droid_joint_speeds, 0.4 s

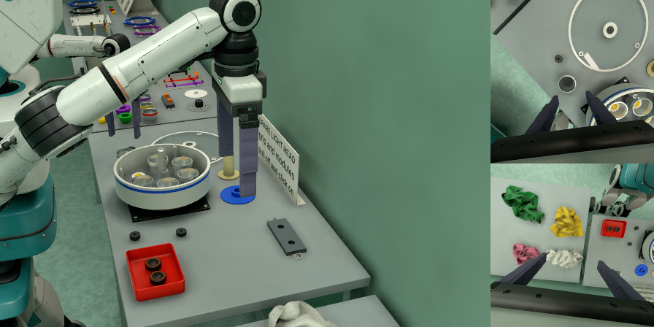R joints 145 43 -126 57 -61 115 -172, 462 -423 403, 0 0 -100, 0 100 0, 128. L joints 122 88 -114 123 -83 95 99, 332 382 120, -1 -4 -100, 89 -46 1, 68. Torso joints 363. Camera 246 -1251 866, 24 85 -47, 96 -27 0

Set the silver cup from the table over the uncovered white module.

[0.00, 0.00, 0.00, 0.00, 0.00, 0.00, 0.00, 0.00, -0.21, 0.13, -0.11, 0.00, -0.28, -0.22, -0.13, 0.47, 0.000]
